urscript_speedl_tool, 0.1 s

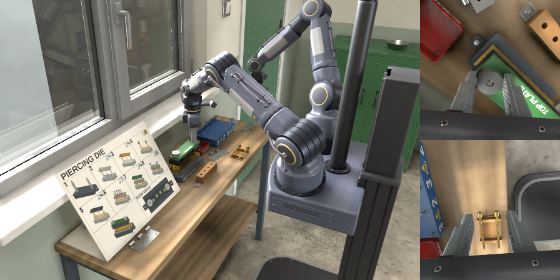R 202 690 1596, 0 100 0, 89 0 -46, 40. L -64 740 1429, -1 100 0, 21 0 -98, 31. Base. Camera 862, 0 46 89, 100 -1 0

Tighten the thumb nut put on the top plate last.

speedl(in_tool([0.000, 0.000, 0.000, 0.00, 0.00, 0.00]), a=5) # right
rq_move(162) # right
speedl(in_tool([0.000, 0.000, 0.000, 0.01, -0.01, 2.08]), a=5) # left
rq_move(255) # left
set_base([0.000, 0.000, 0.00])
